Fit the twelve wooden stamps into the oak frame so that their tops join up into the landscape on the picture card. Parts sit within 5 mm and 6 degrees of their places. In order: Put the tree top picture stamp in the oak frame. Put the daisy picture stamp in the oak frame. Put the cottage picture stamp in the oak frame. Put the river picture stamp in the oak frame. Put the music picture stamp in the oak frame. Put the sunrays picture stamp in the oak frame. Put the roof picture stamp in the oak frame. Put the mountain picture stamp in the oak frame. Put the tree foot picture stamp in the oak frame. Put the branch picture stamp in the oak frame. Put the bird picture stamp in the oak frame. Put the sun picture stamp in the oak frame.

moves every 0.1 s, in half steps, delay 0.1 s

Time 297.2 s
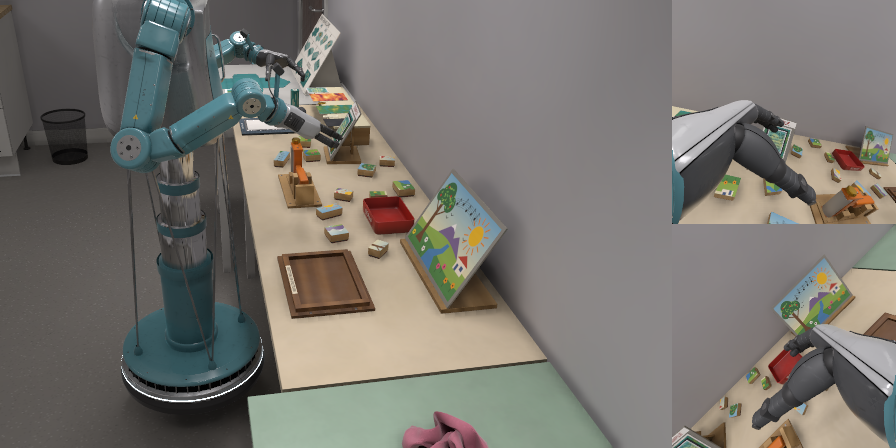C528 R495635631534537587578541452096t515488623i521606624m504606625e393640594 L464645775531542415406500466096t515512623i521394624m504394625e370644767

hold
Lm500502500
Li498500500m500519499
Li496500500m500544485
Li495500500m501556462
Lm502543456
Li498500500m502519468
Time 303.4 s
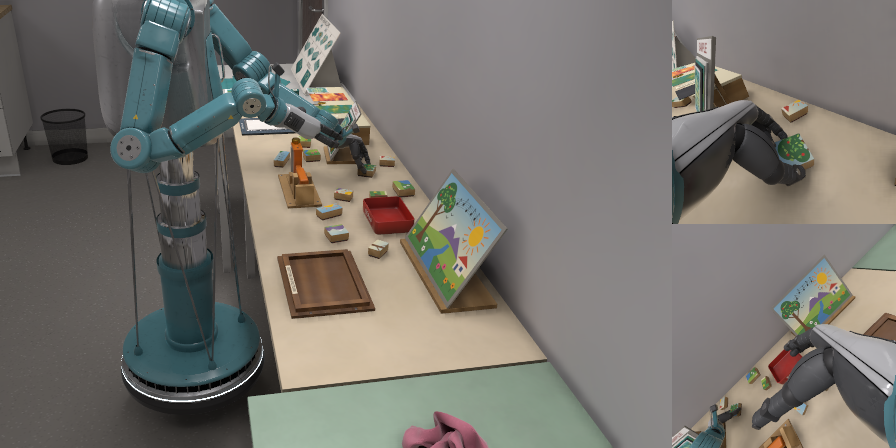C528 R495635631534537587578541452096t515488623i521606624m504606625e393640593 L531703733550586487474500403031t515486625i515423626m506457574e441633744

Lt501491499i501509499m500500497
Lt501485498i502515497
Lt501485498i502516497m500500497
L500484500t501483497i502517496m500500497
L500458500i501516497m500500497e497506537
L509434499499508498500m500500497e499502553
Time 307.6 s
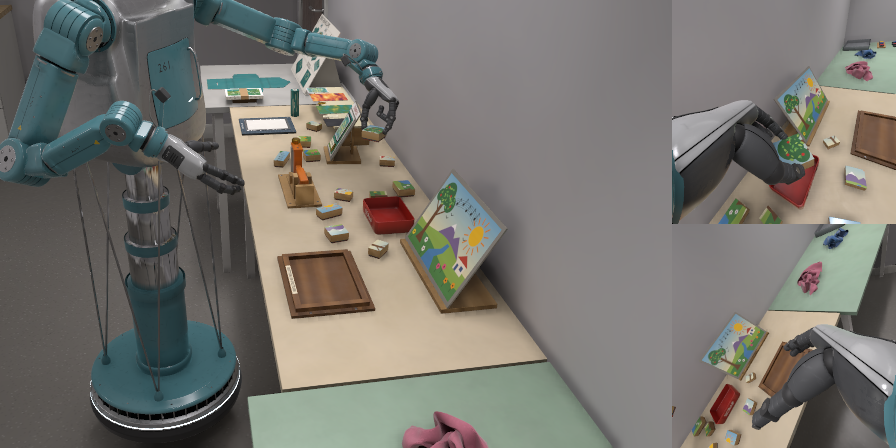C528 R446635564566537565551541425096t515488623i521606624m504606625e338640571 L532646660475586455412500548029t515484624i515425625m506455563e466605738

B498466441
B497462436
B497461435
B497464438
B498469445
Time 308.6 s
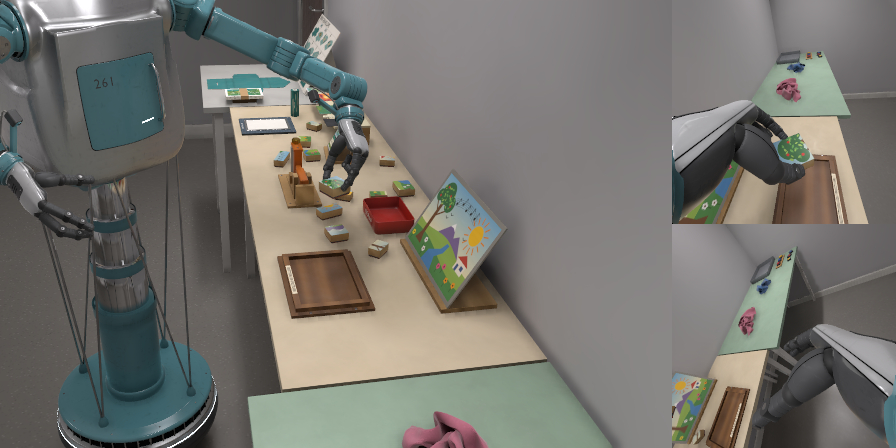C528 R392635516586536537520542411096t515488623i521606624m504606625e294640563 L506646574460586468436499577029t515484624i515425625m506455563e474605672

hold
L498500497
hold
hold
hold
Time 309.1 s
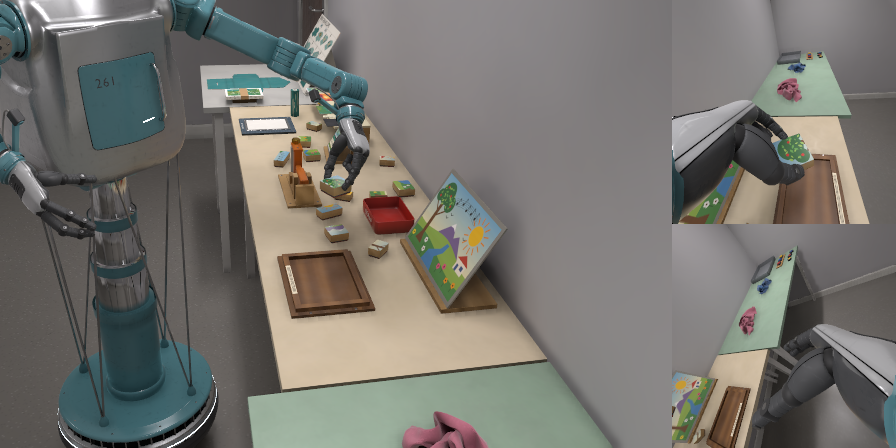C528 R392635517586536537521541411096t515488623i521606624m504606625e295640563 L506646576460586467436500577029t515484624i515425625m506455563e474605673

hold
hold
R500502500 L500502500
R500510500e500510500 L500510500e496520498
R500524500e499522498 L500524500e495542496
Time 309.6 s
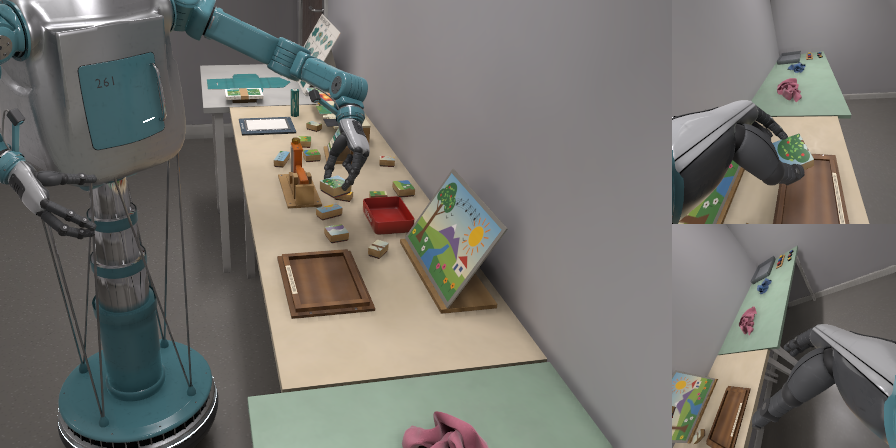C528 R392635517586536537521541411096t515488623i521606624m504606625e295640563 L506646576460586467436500577029t515484624i515425625m506455563e474605673

R500536500e499534498 L500538500e495556496
R502546499e498540501 L502548499e496562495
R502556499e499542506 L500556500e495566494
R500552500e498540504 L500550500e498560497
R498542501e500540500 L500544500e502554499
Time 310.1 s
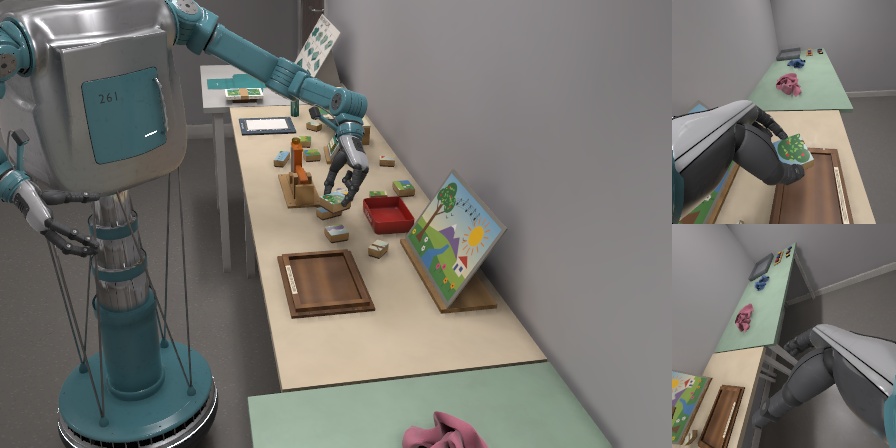C528 R393646517586537537521541411096t515488623i521606624m504606625e294649564 L506657575460586467436500577029t515484624i515425625m506455563e472620671

R500542500e500540500 L500544500e502554499
R500544500e500540500 L500544500e502554499
R500546500e500540500 L500544500501500502500e502554499
R500546500e500540500 L500544500e502554499
R500544500e500540500 L499542498e502554499
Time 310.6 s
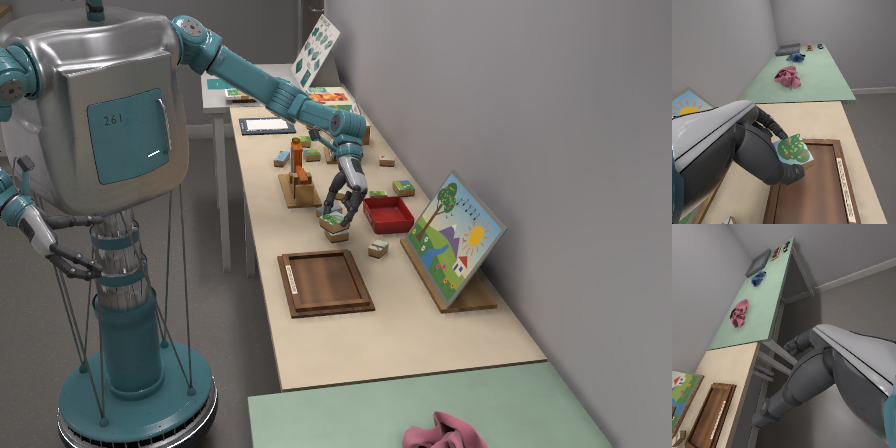C528 R393658517585537537521541411096t515488623i521606624m504606625e294660564 L507670576460586468436499577029t515484624i515425625m506455563e473635671

R500542500e500540500 L500542500t502484498i501516497e503554500
R500540500e499538498 L500542500e501556502
R500536500e499538498 L500536500e501554502
R498528501e498536494 L500528500e503550500
R498516501e499522496 L500514500499500498500t501485498i502515498e502534499
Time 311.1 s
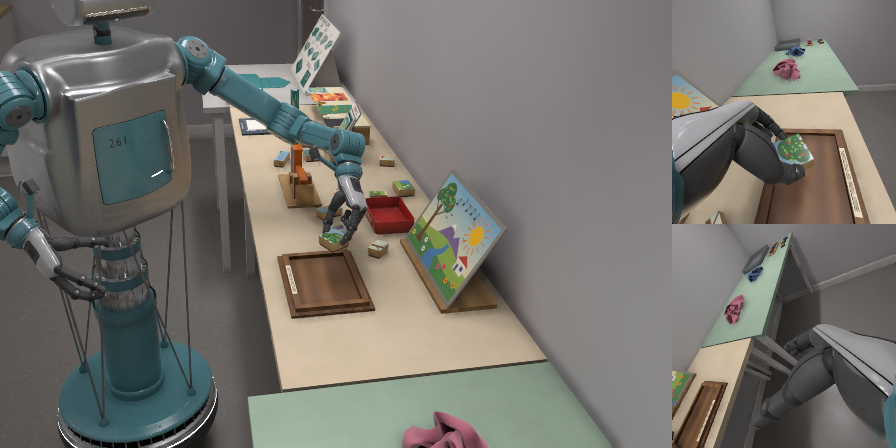C528 R393669517586537537520541411096t515488623i521606624m504606625e293670564 L506681575460586468436499577029t515484624i515425625m506455563e473650671

Re499508498 L500502500t501486498i502514498e497514500
Lt501487498i502513498
Lt501488499i502512498
Lt501489499i501511498
hold
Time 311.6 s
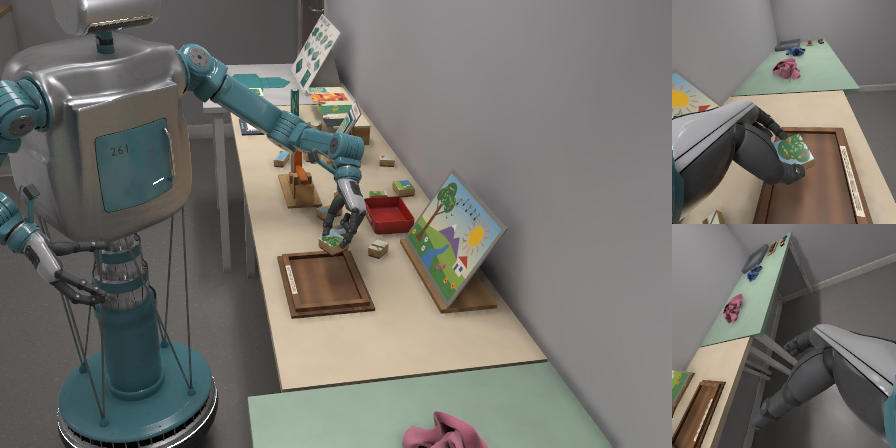C528 R392671517586536537521541411096t515488623i521606624m504606625e293673564 L506682576460586467436500577029t515484624i515424626m506455563e473654671

L500498507500506500500t501487498i501512498
L503492520500518500500t501486498
L504494536500532500500i501513498
L505510551500548500500
L504530556500552500500
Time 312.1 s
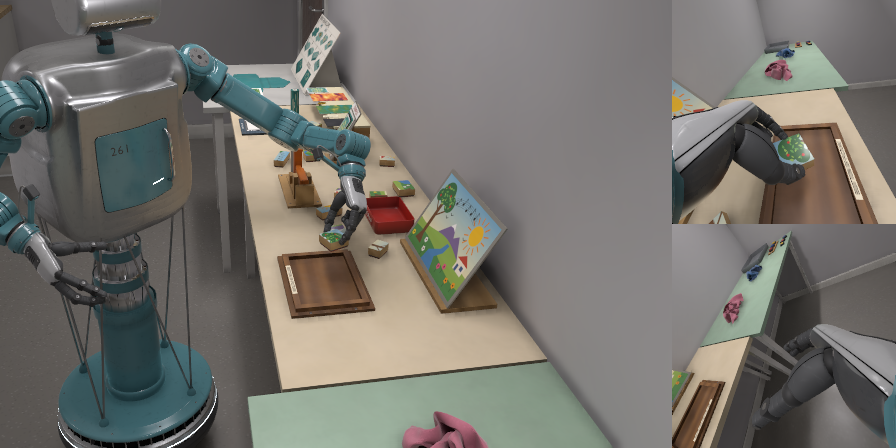C528 R392671517586536537521541411096t515488623i521606624m504606625e293673564 L507681580457586472446500584030t515485624i515425626m506455563e474653672

L504550549500546500500t501487498
L503558535500534500500
L500556517500518500500t501488498i502512498
L499542506502506499500
hold
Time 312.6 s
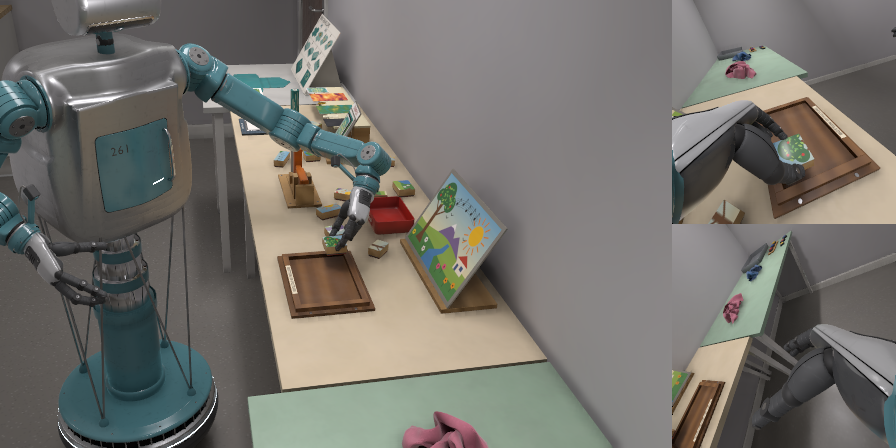C528 R392671517586537537521541411096t515488623i521606624m504606625e293673564 L507694591449585489479501598030t515485624i515425626m506455563e475652667

L500504500t500486498i501513497
Lt500485498i501515497
Lt501484498
L502502499t501483497i502516497
L502506499
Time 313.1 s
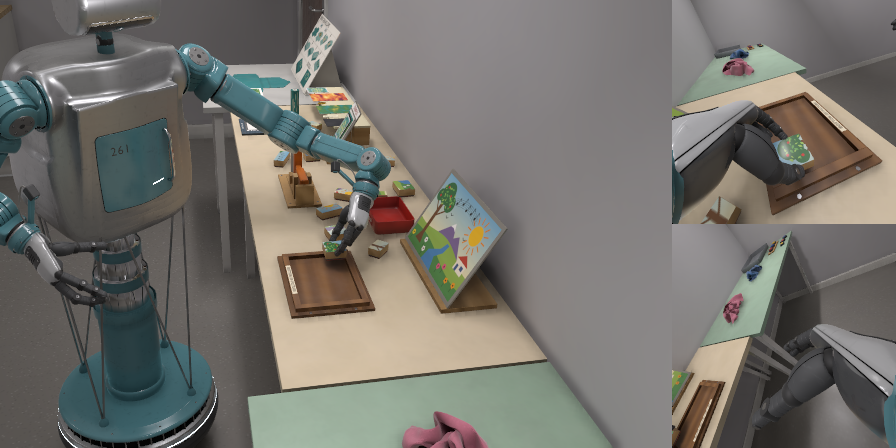C528 R392671517586536537521541411096t515488623i521606624m504606625e293673564 L507696592450586490479500598029t515485624i515425625m506455563e475652667

L503510498498500501500
L503510498t501484498
L502508499
L500508500
L500510500
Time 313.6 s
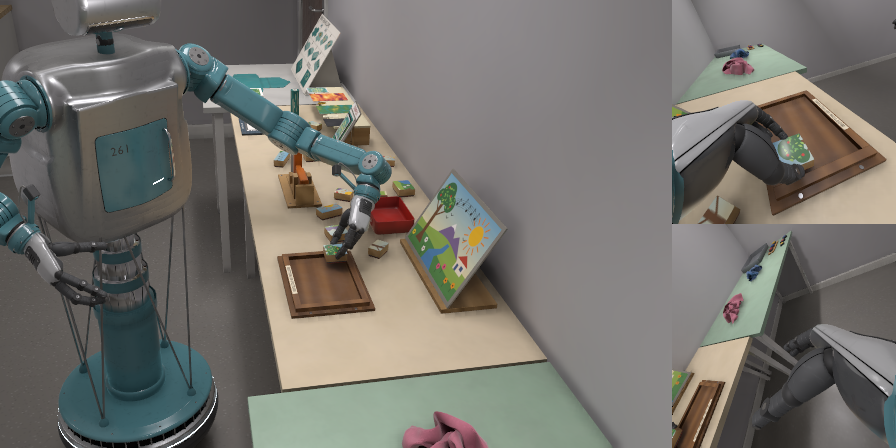C528 R392671517586537537521541411096t515488623i521606624m504606625e293673564 L508698591449585489479500598029t515485624i515425625m506455563e474653665

L501510502
L502508503
L502508503
L502508503
L501506502
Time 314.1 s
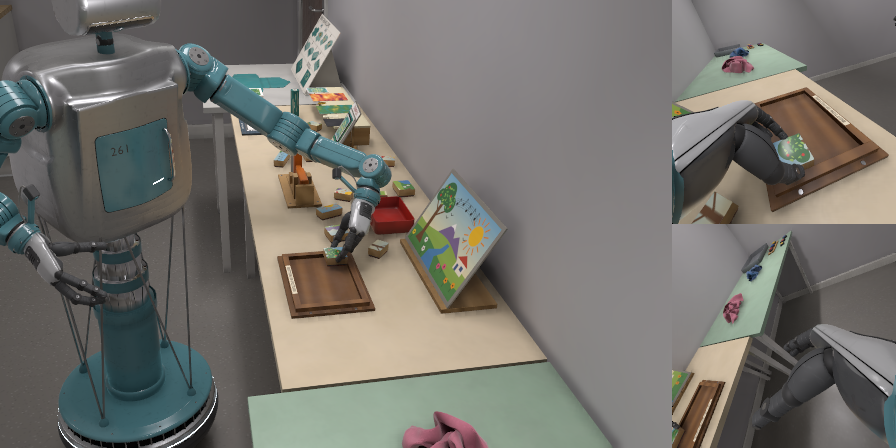C528 R392671517586536537521541411096t515488623i521606624m504606625e293673564 L508701592449585489479500598029t515484624i515425625m506455563e474653664

Li501515497
L501502502
hold
Lt501486498i501514498
Lt500494499i500506499
Lt500501500i500499500
hold
Lt500502500i500499500
Lt500502500i500499500
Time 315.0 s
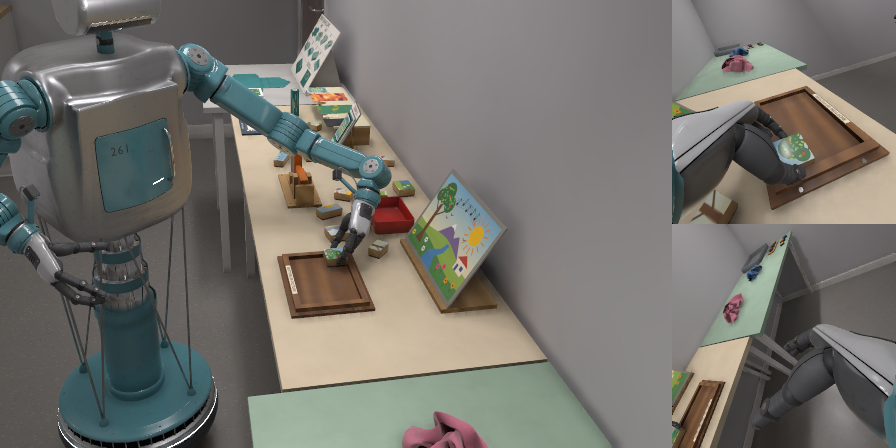C528 R392671517586536537521541411096t515488623i521606624m504606625e293673564 L508701592449586489479500598032t516486624i515422625m506455563e474653664

Lt500504500i500497500
Li500496500
Lt500502500m500500501
Lm500501505
Lt499499500m500500506
L500492500m500500506
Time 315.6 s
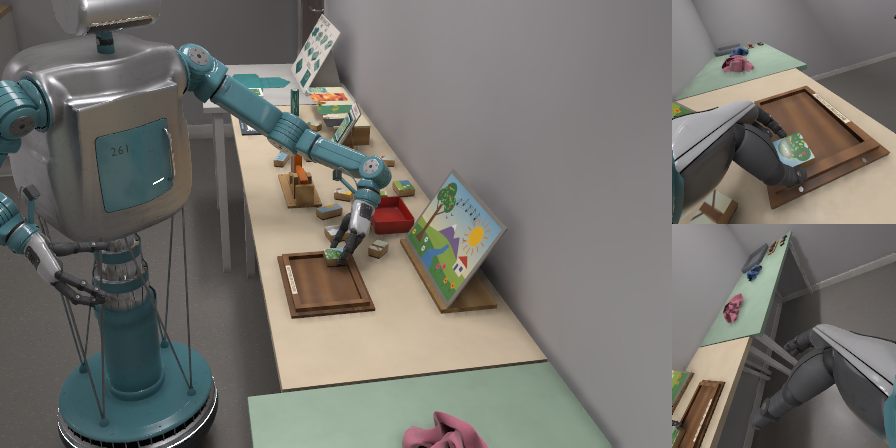C528 R392671517586536537521541411096t515488623i521606624m504606625e293673564 L508702592449586489479500598037t516489624i515418625m506456564e474653664

L500482500m500500506
L505466504500496500500m500501505
L511454509500492500500t500501500i500499500
L531454529500478500500t500507500i500493500m500500502
L553460553500462500500t500512500i500488500
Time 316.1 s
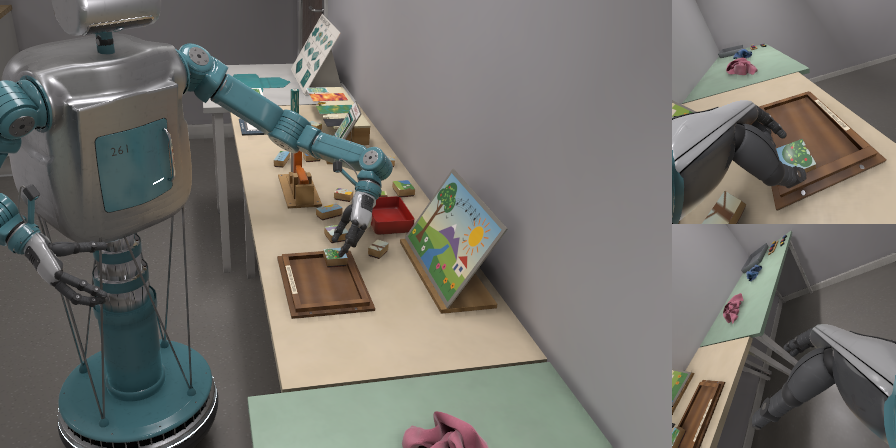C528 R392671517586536537521541411096t515488623i521606624m504606625e293673564 L509695593450586488476500597036t515489624i515418625m506457573e475652667

L565470569500450500500
L568478576498444501500
L565486579498442501500
L561490580500440500500e483486585
L555492579500438500500
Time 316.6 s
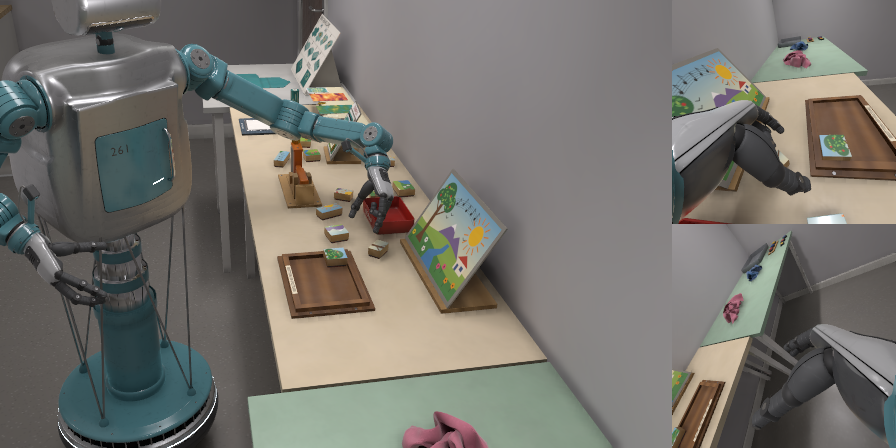C528 R392671517586536537521541411096t515488623i521606624m504606625e293673564 L526687610460585467436500577054t515500624i515406625m506456574e473650687

L551494579500438500500
L547496577500436500500
L543496575500436500500
L537496574500438500500
L533496572500440500500
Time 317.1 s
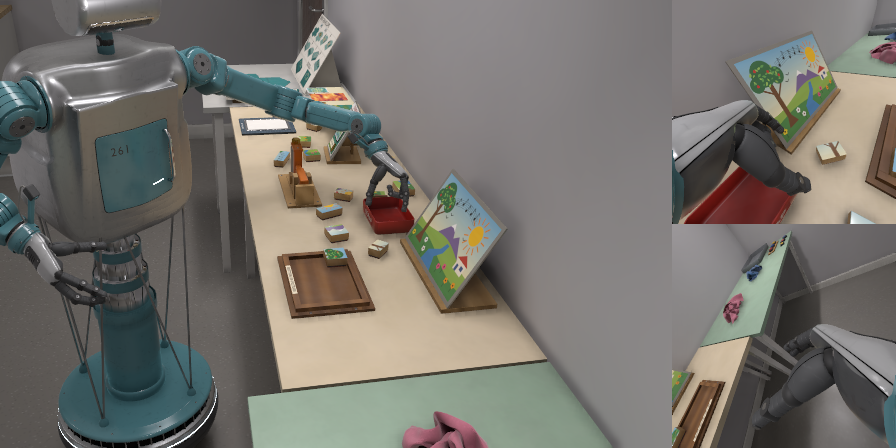C528 R392671517586536537521541411096t515488623i521606624m504606625e293673564 L541686631485586450404500528054t515501624i515406625m506456574e467644706

L530498572500438500500
L528500572500436500500
L524500574500434500500
L520502575500432500500
L518504576500430500500
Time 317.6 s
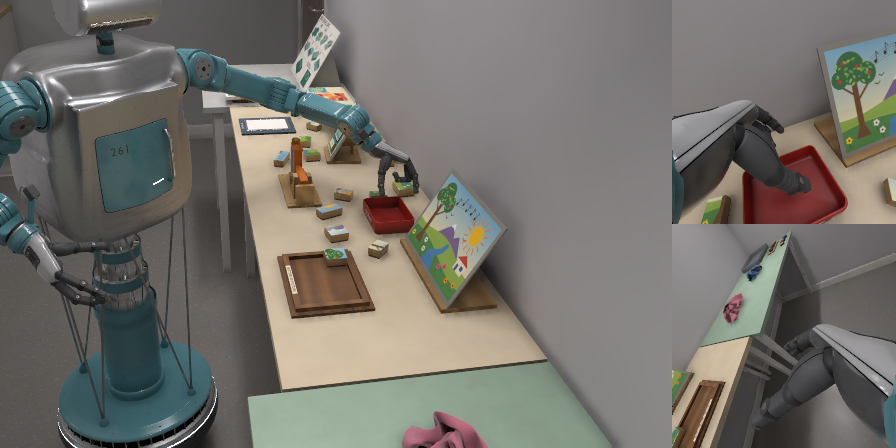C528 R392671517586536537521541411096t515488623i521606624m504606625e293673564 L550685650515586451404500471054t515501624i515406625m506456574e462642714

L514504577500430500500
L510504575501428502500
L504506574500428503500
L500510572500428503500
L495512571501428502500
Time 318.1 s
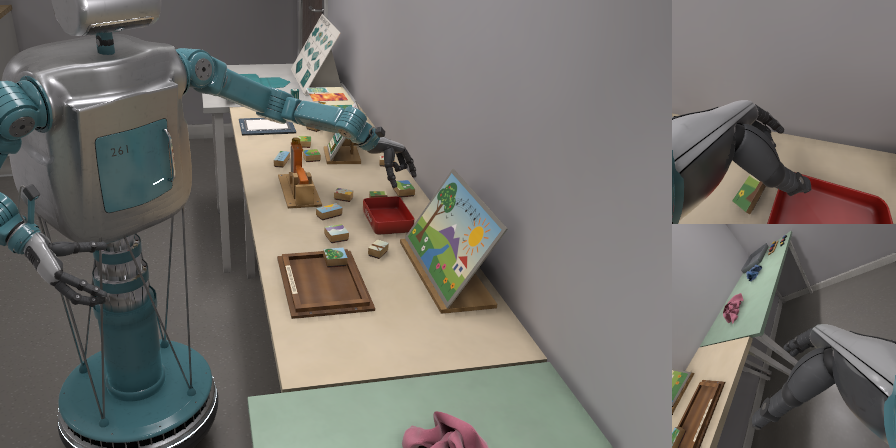C528 R392671517586537537521541411096t515488623i521606624m504606625e293673564 L554685671542585469441500419054t515501624i515406625m506456574e461649710

L491512569501430502500
L488516568501430502500e516512461
L485520561501436502500
L483524552500444503500
L488530538500458503500
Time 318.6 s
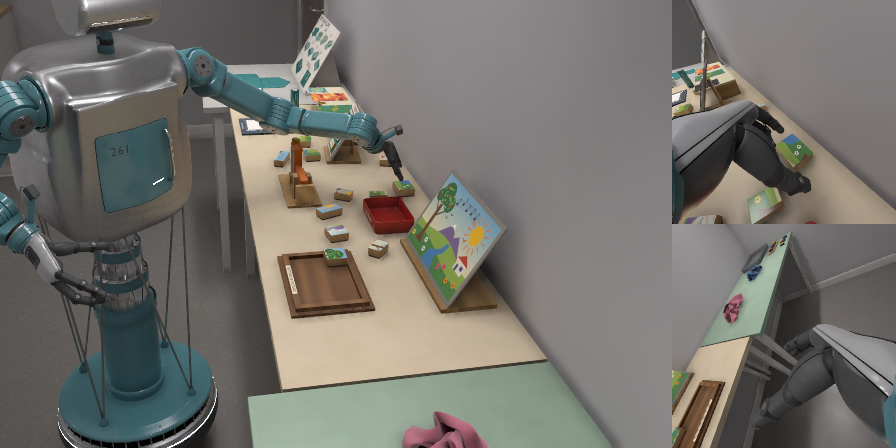C528 R392671517586536537521541411096t515488623i521606624m504606625e293673564 L553688691552585500501500400054t515501624i515406625m506456574e464654701

L497532527501472502500
L501524514500486500500
L501510504500496500500
hold
hold
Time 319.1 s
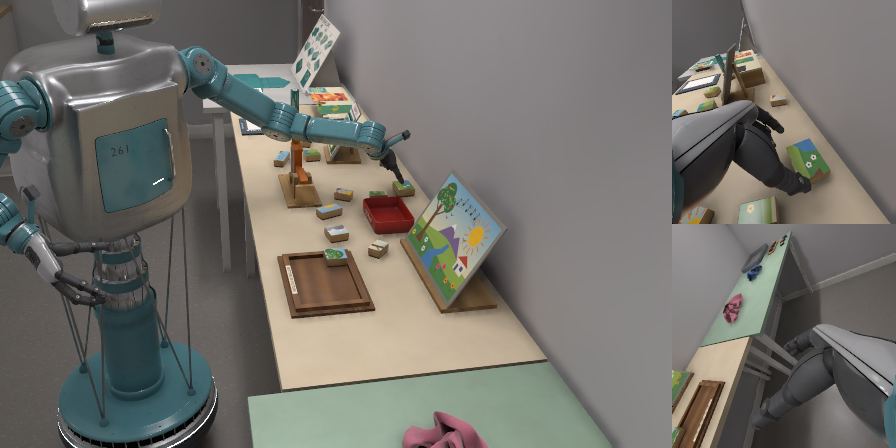C528 R392671517586537537521541411096t515488623i521606624m504606625e293673564 L551694698550586512523499403054t515501624i515406625m506456574e466656695

L507510500
L516518501
L520522500
L520524503t500498500i500502500
L516524501t500495501i500504501
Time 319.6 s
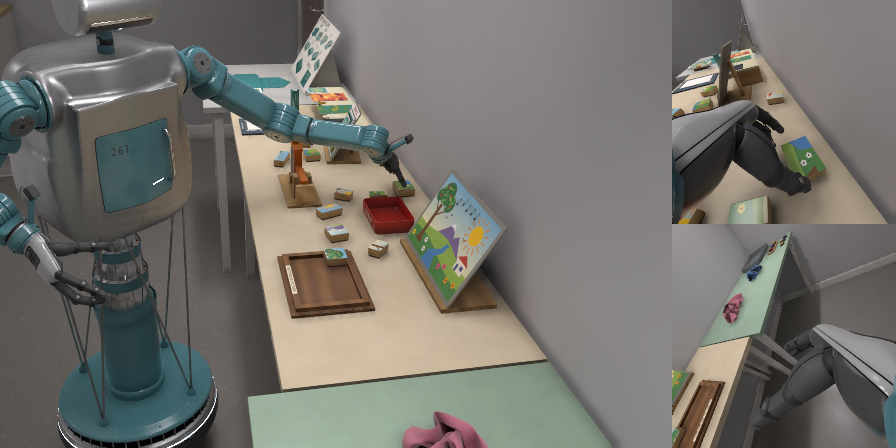C528 R392671517586537537521541411096t515488623i521606624m504606625e293673564 L554697698550586512523500403054t515501624i515406625m506456574e467656692

L513522501t500498500i500502500
L508518501t500496500i500504500
L506516501t500492499i500507499
Lt500498500i500502500
Lt501492500i501508500m500500498
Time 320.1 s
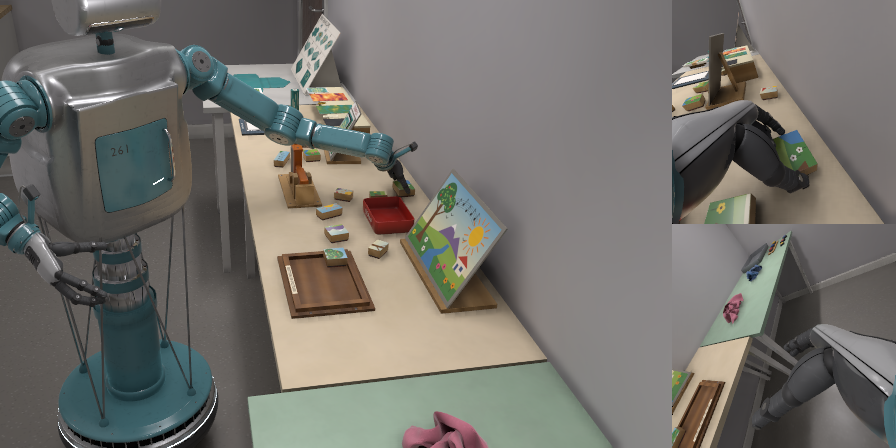C528 R392671517586537537521541411096t515488623i521606624m504606625e293673564 L557703699550586512523500403046t515495625i515412625m506456574e469656688

Lt501486500i501514500m500500497
Lt501484499i501516499m500500497
Lt501483499i501516499m500500497
Lm500500497
L501496502m500500497
L501474502m500500497
L500448497500502500500
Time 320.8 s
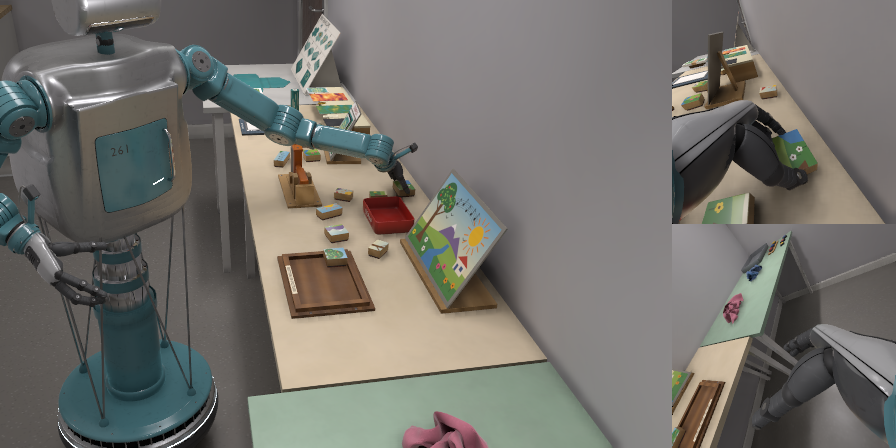C528 R392671517586537537521541411096t515488623i521606624m504606625e293673564 L557703699550586512523500403041t515492625i516415626m506456569e469656688

L505438476500520500500m500500497
L511440455500540500500e491488539
L510456436500556500500m500500497e486490545
L503474423500564500500e481494546
L497486418500568500500
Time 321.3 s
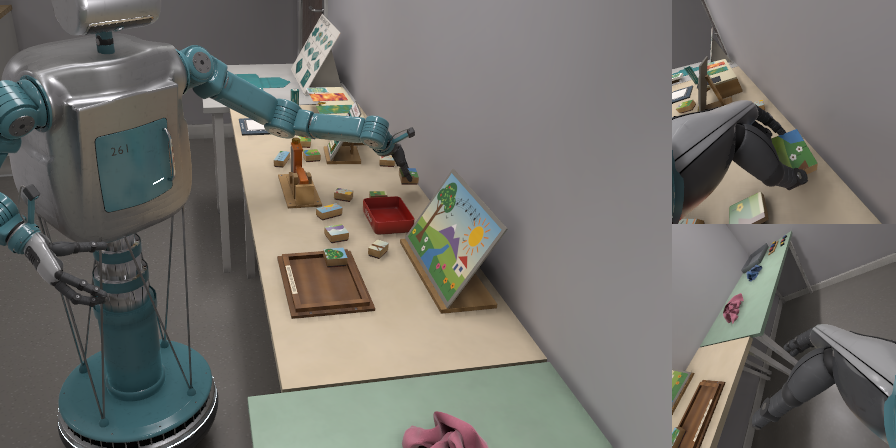C528 R392671517586536537521541411096t515488623i521606624m504606625e293673564 L559689690552586498497500400041t515491625i516415626m506456565e467653696

L491490417500570500500m500499499
L486494416500570500500
L481494417500568500500
L477496418498568501500
L473496416498568501500e494476532
